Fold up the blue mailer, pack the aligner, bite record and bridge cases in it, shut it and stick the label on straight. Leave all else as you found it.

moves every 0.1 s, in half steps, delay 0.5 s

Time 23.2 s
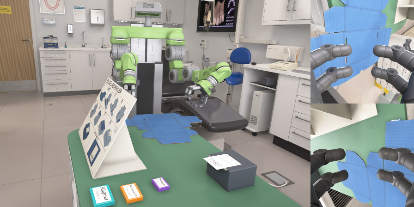C515 R470588556506583444491556583043t518470631i518530631m482530631r482470631e450575655 L550588575429567477436426479027t518522630i518478630m482478630r482522630e561562657

hold
hold
R491526478 L500532473
R482552457 L505562446
R484562461506500499500 L506574442
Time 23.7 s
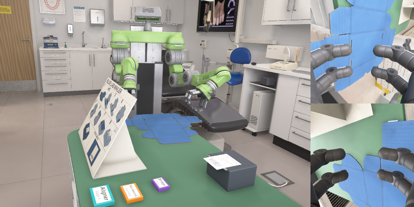C515 R470592555506583444491556582043t518470631i518530631m482530631r482470631e450579655 L550592575429567477436426479027t518522630i518478630m482478630r482522630e562565657

R490562477509500502500 L504572455
R494552491507500500500 L501566478
R497542500506500499500 L498556496
R499532504 L486540499
R500526503 L471522496e484522501
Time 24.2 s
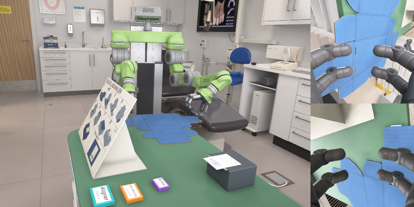C515 R468599550506584445491555583043t518470631i518530631m482530631r482470631e449581651 L551600567429567478436426479027t518522630i518478630m482478630r482522630e564567649

R499518502 L465508494e482516501
L465502494e483510500
Ri500503501m500503501 L478500496e488504499
Le496502499
Ri500503501m500503501 L498498499
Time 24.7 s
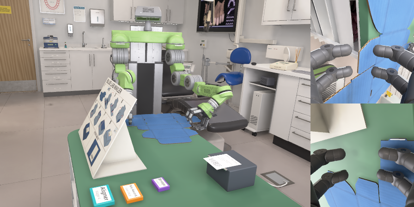C515 R467611548505587450491550586043t518470631i518529630m482529630r482470631e449583650 L550615562429567478436426480027t518522630i518478630m482478630r482522630e563573647

Rm500503501
Ri500504502m500504502 Lt500496500i500502500m500502500r500498500
L497494500501504496500t500494500i500504500m500504500r500495500
L496488502502510491500m500504500
L493484502501510488500t500497500i500504500m500504500r500495500
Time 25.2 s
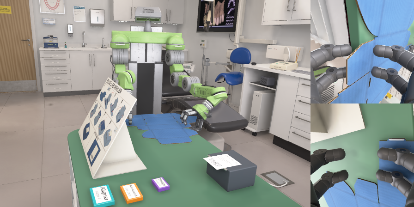C515 R467611548505587451491549587042t518470631i518528630m482528630r482470631e449583649 L544616561429567477436426479027t518522630i518478630m482478630r482522630e561574647

Rm500504501 L494484501501510488500t500498500i500504500m500504500r500495500
Ri500504501 L494484501502510487500t500498500i500504500m500504500r500495500
L494486501502510487500t500497500i500499500m500504500r500495500
L493486502501512488500t500497500m500505500r500495500
Ri500504502 L494484501501512488500t500497500m500505500r500495500
